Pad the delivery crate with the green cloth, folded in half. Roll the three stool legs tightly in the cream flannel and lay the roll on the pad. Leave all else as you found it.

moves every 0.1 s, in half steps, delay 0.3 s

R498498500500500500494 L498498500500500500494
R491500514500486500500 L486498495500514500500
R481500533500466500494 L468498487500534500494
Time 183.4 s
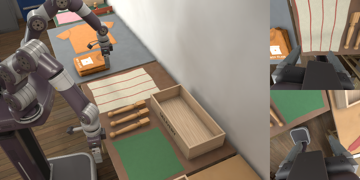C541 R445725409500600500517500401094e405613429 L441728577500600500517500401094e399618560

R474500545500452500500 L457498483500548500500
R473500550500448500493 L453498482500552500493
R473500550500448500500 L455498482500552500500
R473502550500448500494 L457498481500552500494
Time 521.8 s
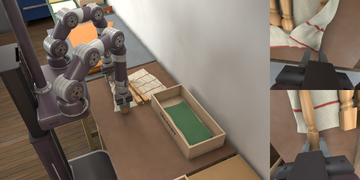C541 R466775517499600503594500534031e462648511 L439775591500600500407500464030e432648585

R489500539 L484452502500500500503
R480500531502498501500 L475456503
R471498521501496503500 L464462503
R464498510501496503500e486500508 L454468502e479468520
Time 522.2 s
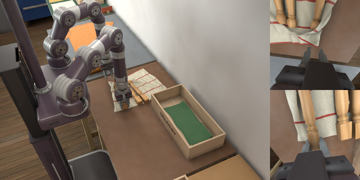C541 R465775526499600503594500534031e459648517 L437766592500600500407500464030e428638583

R459498501501496503500e495500509 L451474498e475474516
R457498494502496501500 L456486492
R452500486501494498500 L460494487500500500503
R452500479501494498500 L463498484
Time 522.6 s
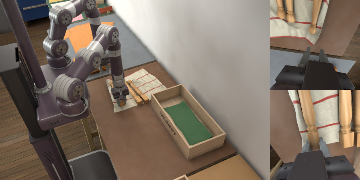C541 R458775530498600503593500536031e454648521 L429758593500600500407500464033e422631586

R452500475501494498500 L465500480
R454500476502492501500 L471504480
R455500476502490501500 L479506483
R457500477500488500500 L484506485
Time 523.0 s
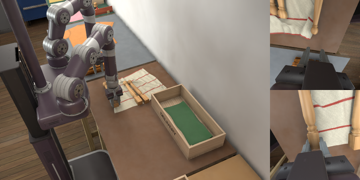C541 R449776528499600503592500539031e447648523 L420758590501600500407501464036e417630586

R459498478499488502500 L486504486
R473498485501492503500e471498470 Le453508439
Re469500426 L498498495e451504438
R498498493500500500500e479500443 Le451506438
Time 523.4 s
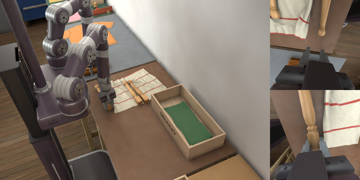C541 R439776523499600503588499547031e441648525 L416759587500600500407500464036e416632587

Re485500456
hold
hold
hold
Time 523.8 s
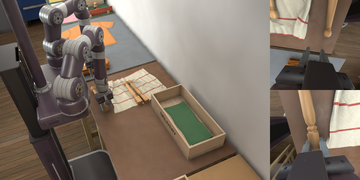C541 R437776522499600504587499549031e437649516 L416759586500600500407501464036e410633579

hold
R512484479502502501500
R528472460502506501500
R538474440500506500500
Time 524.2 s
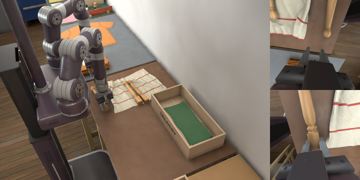C541 R437776522498600503587500549031e437648516 L416759587500600500407500464036e410632579

R543484427498506499500
R550492414498506499500
R552496404498506499500
R553498400499506497500
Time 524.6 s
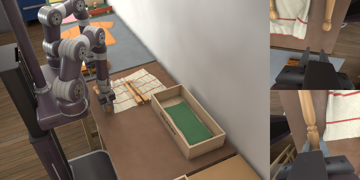C541 R444771512498600504589500546031e446644507 L416759586500600500407500464036e410632579

R554498399499506497500
R554498399499506497500
R553498401499506497500
R553498401496506499500
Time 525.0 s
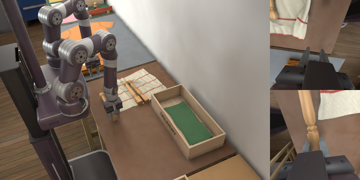C541 R455771492498600504591500542031e460643488 L416759586500600500407500464036e410632579

R553500401496506499500
R549502405
R544508414496504499500
R536516428
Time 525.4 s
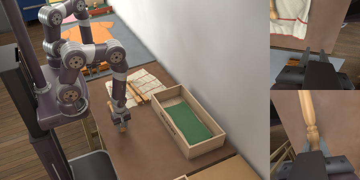C541 R466771471498600505592500538031e469644466 L416759586500600500407500464036e410632579

R525522445
R516520465
R507514481
R503510493
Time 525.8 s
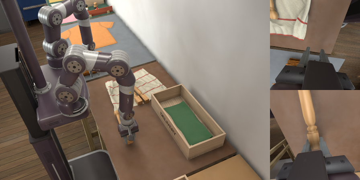C541 R475774455498600504593500536031e473647451 L416759586500600500407500464036e410632579

R499508497
hold
hold
hold
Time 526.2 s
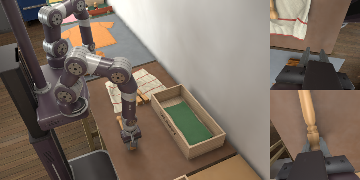C541 R476778451499600503593500536031e473650449 L416759586500600500407500464036e410632579

hold
hold
hold
R496498500
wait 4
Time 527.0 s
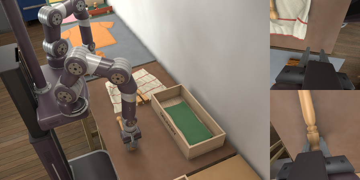C541 R476778451499600503593500536031e473650449 L416759586500600500407500464036e410632579

R497500501500500500511
hold
hold
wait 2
R498498499
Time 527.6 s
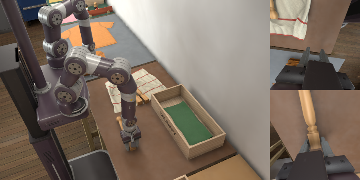C541 R476778451499600503593500536042e473651450 L416759586500600500407500464036e410632579

R498492499
R497468501
R498446506500500500507
R497448525496500499500
R494464545491500496507
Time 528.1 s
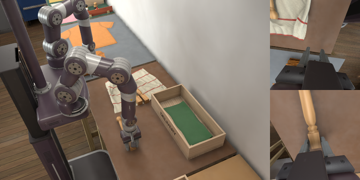C541 R476777451499600503593500536042e472648450 L416759586500600500407500464036e410632579

R493478564487500495500
R491486578487500495507
R495488586491498496500
R500490588494498498505e486500563
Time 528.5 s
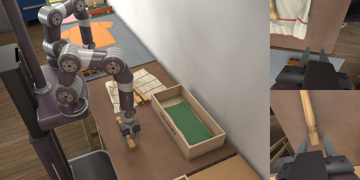C541 R476767458501600498593500536056e460641460 L416759586500600500407500464036e410632579

R507494593500498500500e507496565
R512494597502496501505e512498563 Le500500504
R513494599504496501500
R511494601506496502505
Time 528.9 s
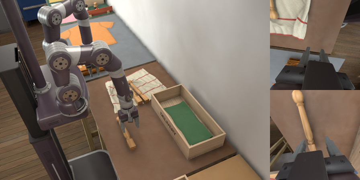C541 R475765476504599490593500537068e454641474 L416759586500600500407500464036e411632579

R511492601506496500500
R511492599506496500504
R509494593506496502500
R508496591506496502503
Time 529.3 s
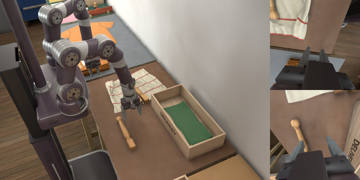C541 R478764498503600492592501539078e455642487 L416759586500600500407500464036e411632579

R507494588506498502500
R506494586506498502500
R504496583506498502500
R504496583506496502505
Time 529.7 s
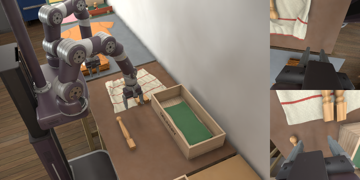C541 R481763518502600494591500542085e455646496 L416759586500600500407500464036e411632580

R506496584506496500500
R507496582506498500503
R505496581506498502500
R503496576506498502500
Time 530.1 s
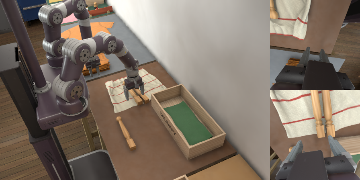C541 R482762536501600497590501544090e454651504 L416759586500600500407500464036e411632580

R501496548
R500498517
hold
hold
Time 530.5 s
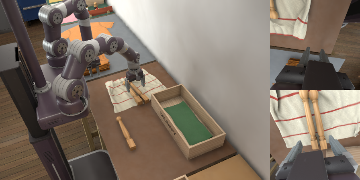C541 R483762552500600499589500545093e454657511 L416759586500600500407500464036e411632580

hold
hold
R501498498
hold
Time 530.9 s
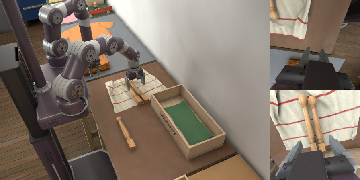C541 R483762553500600500589500545093e454657511 L416759586500600500407500464036e411632580

R501498496
hold
hold
hold
R497524497
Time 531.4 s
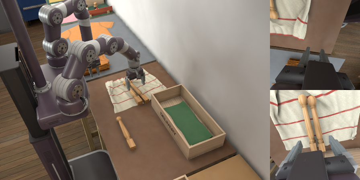C541 R484762553500600500589500545093e455657511 L416759586500600500407500464036e411632580

R498550495
R498556495
R500550496
R499546497
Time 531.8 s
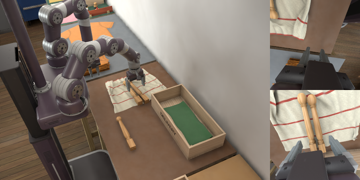C541 R483767553500600500589500545093e455661512 L416759586500600500407500464036e411632580

R499540497
R499522497
hold
hold
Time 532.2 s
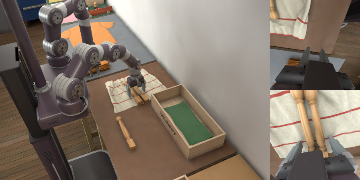C541 R483778553500600500589500545093e456670513 L416759586500600500407500464036e411632580

R499498497500500500491
R498498499
hold
hold
R499498497500500500491
